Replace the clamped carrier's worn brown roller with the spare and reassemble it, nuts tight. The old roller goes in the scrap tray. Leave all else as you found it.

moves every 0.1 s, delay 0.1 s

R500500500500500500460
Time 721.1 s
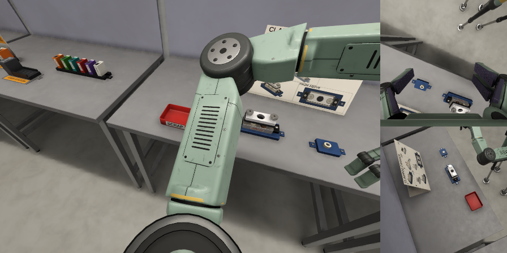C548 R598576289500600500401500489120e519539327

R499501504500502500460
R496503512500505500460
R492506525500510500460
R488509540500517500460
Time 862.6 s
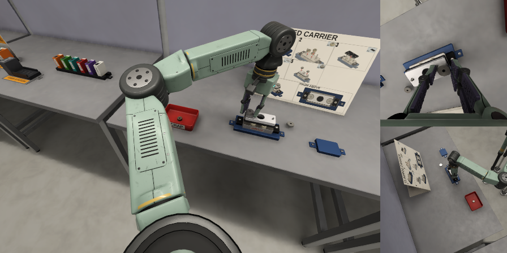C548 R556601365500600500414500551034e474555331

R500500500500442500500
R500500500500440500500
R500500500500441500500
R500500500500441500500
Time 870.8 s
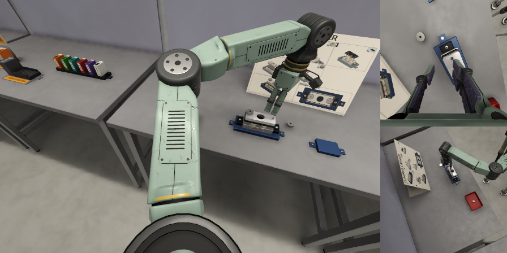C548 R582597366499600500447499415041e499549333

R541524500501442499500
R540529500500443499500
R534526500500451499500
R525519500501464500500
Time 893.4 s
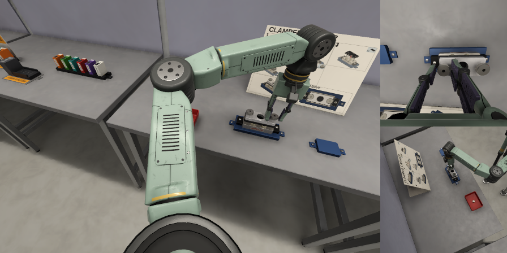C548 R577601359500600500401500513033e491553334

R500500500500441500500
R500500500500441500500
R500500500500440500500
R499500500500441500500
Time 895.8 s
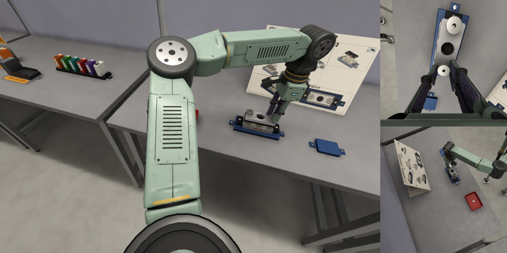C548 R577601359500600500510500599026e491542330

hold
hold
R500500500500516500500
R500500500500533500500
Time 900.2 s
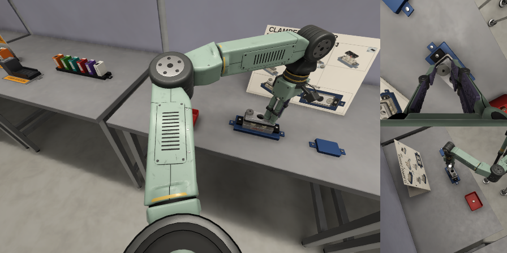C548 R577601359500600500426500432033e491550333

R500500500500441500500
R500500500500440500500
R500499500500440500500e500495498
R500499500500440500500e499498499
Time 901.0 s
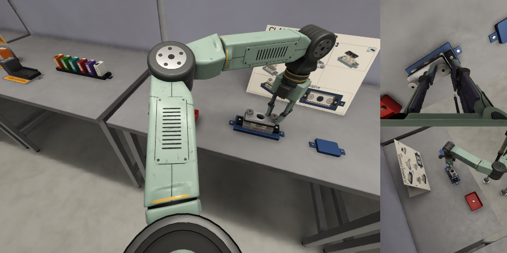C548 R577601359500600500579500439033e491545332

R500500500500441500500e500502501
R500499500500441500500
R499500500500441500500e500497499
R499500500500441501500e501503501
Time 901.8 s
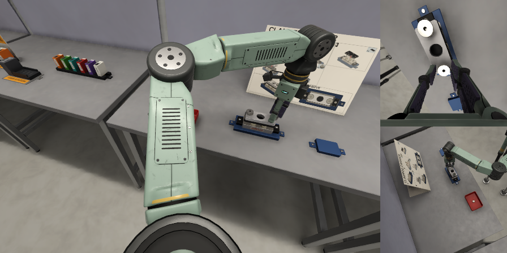C548 R577601359500600500548500588033e491546332

R500500500500460500500
R500499500500480500500
R500500500500493500500
hold
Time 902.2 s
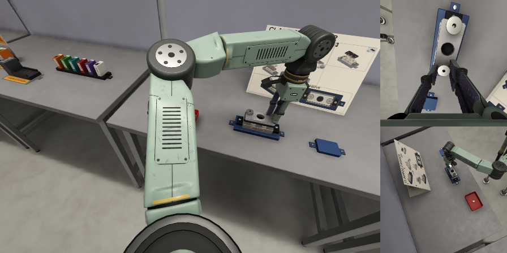C548 R577601359500600500510500599026e491543331

hold
R500500500500516500500
R500500500500532500500
R500500500500545500500
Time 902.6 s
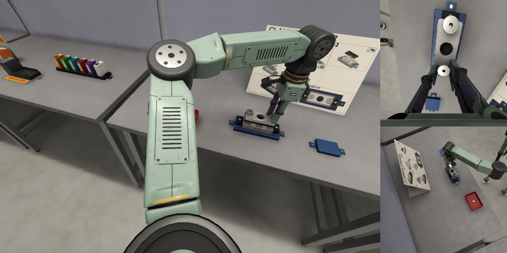C548 R577601359500600500532500595025e491545331

R500500500500553500500
R500500500500557500500
R500500500500558500500
R500500500500558500500
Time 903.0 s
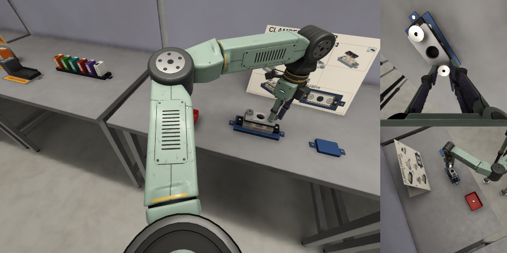C548 R577601359500600500590500543025e490549333

R500500500500557500500e501514504
R500500500500557500500
R500500500500557500500
R500500499500559500500
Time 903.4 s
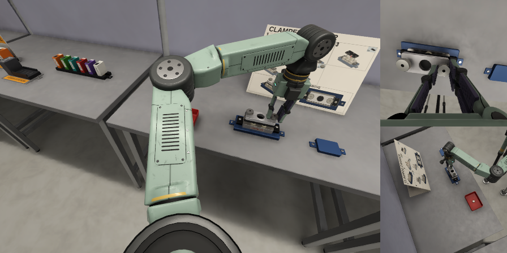C548 R577601359500600500592500462025e491554334

R500500499500558500500
R500500499500557500500
R500500499500558500500
R500500499500557500500e501497500
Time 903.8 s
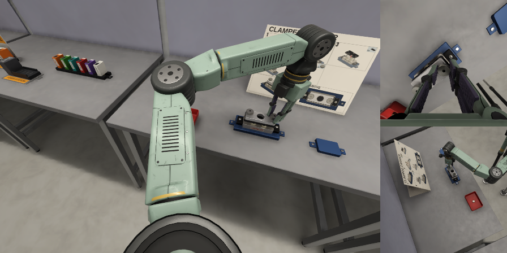C548 R577601359500600500532500405025e491557335

R500500499500558500500
R499500499500558500500
R499500499500557500500
R499500499500555500500e500501500
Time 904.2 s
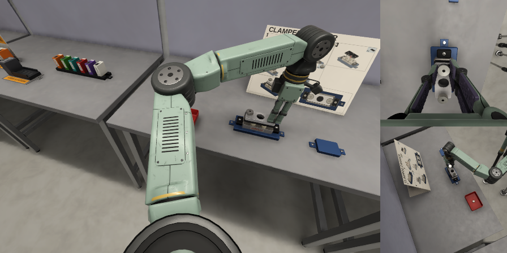C548 R577601359500600500452500412025e491558335

R500500499500553500500e499492498
R500499499500548501500
R499499500500544500500
R499498500500540500500
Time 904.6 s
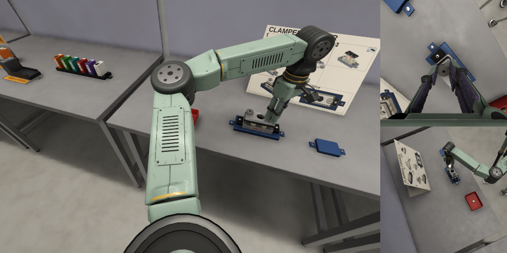C548 R577602359500600500407500462026e491557335

R499498500500537500500
R499498500500532500500
R499498500500529500500
R500499500500524500500e501494499
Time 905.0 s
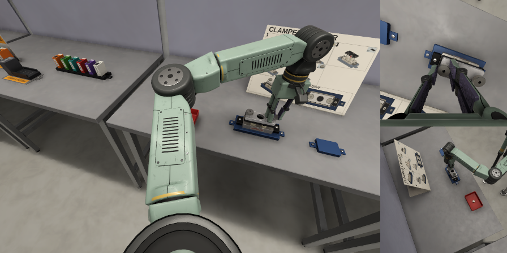C548 R577602359501600499400501508026e491559335

R500499500501521501500e499487497
R499498501501518500500
R499498500500514500500
R499498500500508500500
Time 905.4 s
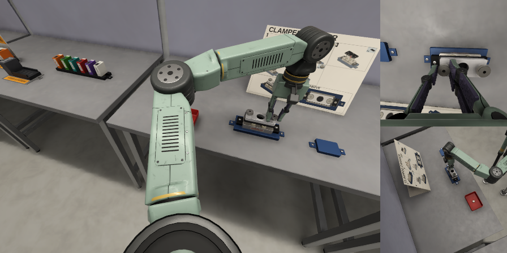C548 R577602359500600500406500533025e491556335

hold
hold
R499498500500500500513
hold
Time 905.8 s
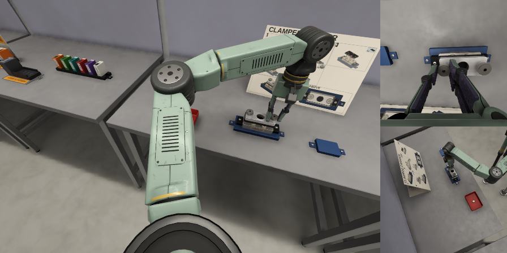C548 R577602359500600500406500535026e491556335

hold
hold
hold
hold
R500494500
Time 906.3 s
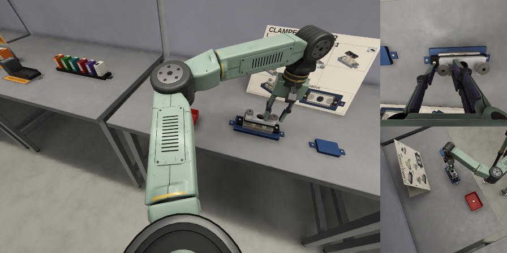C548 R576601359500600500407500535038e491556335

R500485500500500500540
R500470498500499500540
R498459494500495500540
R494454485500484500540
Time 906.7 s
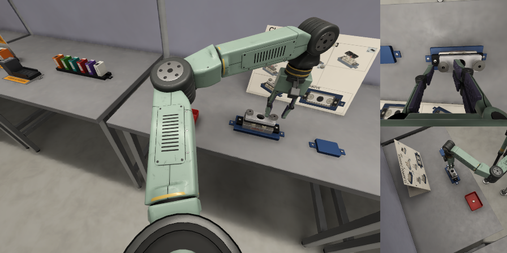C548 R576593358500600500406500534050e492551333

R490457476500474501536
R489470475500473501500
R491482480500477500500
R495494489499487500500
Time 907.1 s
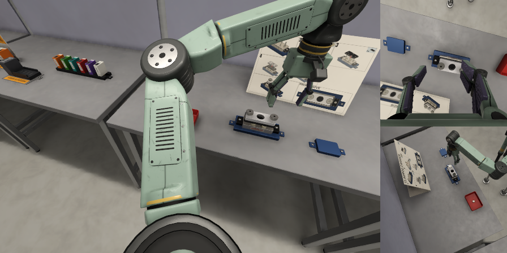C548 R572577349500600501400500501085e487541330

R498499496499495500500
hold
R500500500
hold
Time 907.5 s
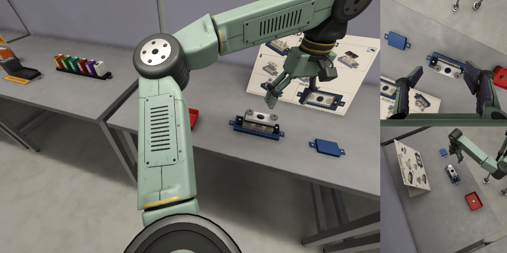C548 R572576347500600500400500493090e487541329

hold
hold
hold
hold
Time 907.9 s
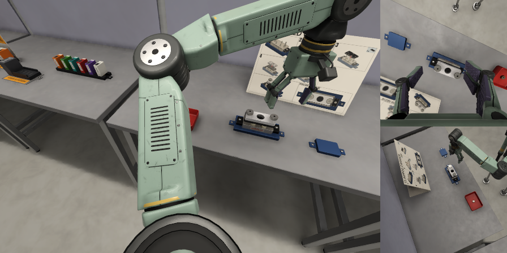C548 R572576347500600500400500493090e487541329

hold
hold
hold
hold
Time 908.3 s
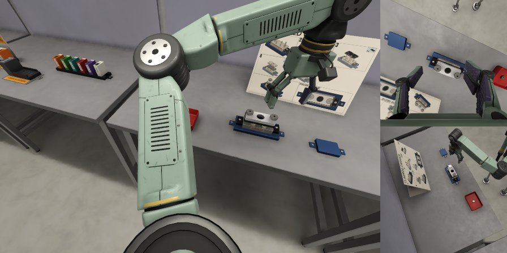C548 R572576347500600500400500493090e487541329

done
